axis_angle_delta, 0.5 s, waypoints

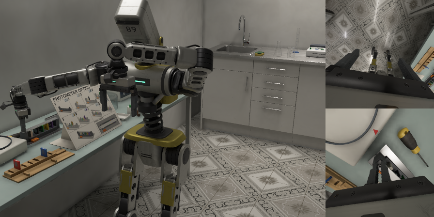R 152 -693 892, 0 -1 -100, -54 -84 0, 9. L 449 126 1216, 0 0 -100, 0 -100 0, 110. Base. Camera 1479 832 1639, -84 -44 -32, -46 89 0

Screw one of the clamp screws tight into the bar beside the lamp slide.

right position: -0.1 0.0 0.0; rotation: 0.00 0.00 -1.00 63.3; gripper: 0.0
left position: 0.0 0.0 0.0
base: 0.1 0.0 0.0
